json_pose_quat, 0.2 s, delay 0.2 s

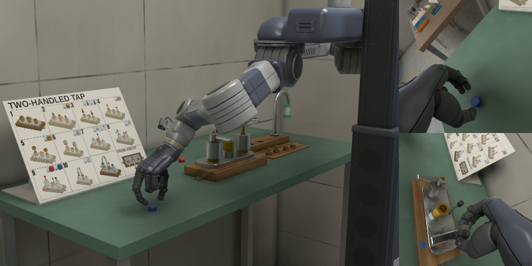R 398 -75 170, 1 -1 -100, 64 77 0, 20, tips 15 28 124, 24 62 125, 7 63 125, -10 43 56, -22 42 51. L 301 444 38, 0 0 -100, -24 -97 0, 34, tips 15 -22 124, 24 -71 125, 6 -71 126, -10 -41 66, -22 -39 60. Base. Camera -678 1372 487, 65 -74 -20, -75 -66 0
{"right": {"position": [0.398, -0.075, 0.170], "rotation": [0.003, 0.339, 0.941, -0.002], "gripper": 0.020, "thumb": [0.015, 0.028, 0.124], "index": [0.024, 0.062, 0.125], "middle": [0.007, 0.063, 0.125], "ring": [-0.010, 0.043, 0.056], "little": [-0.022, 0.042, 0.051]}, "left": {"position": [0.301, 0.444, 0.038], "rotation": [0.000, 0.992, -0.123, 0.000], "gripper": 0.034, "thumb": [0.015, -0.022, 0.124], "index": [0.024, -0.071, 0.125], "middle": [0.006, -0.071, 0.126], "ring": [-0.010, -0.041, 0.066], "little": [-0.022, -0.039, 0.060]}, "base": [0.000, 0.000, 0.000]}

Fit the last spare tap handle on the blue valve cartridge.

{"right": {"position": [0.399, -0.074, 0.163], "rotation": [0.002, 0.351, 0.937, -0.003], "gripper": 0.005, "thumb": [0.018, 0.052, 0.115], "index": [0.022, 0.051, 0.121], "middle": [0.006, 0.052, 0.120], "ring": [-0.010, 0.042, 0.056], "little": [-0.021, 0.042, 0.051]}, "left": {"position": [0.301, 0.444, 0.037], "middle": [0.006, -0.072, 0.126], "little": [-0.021, -0.039, 0.059]}}
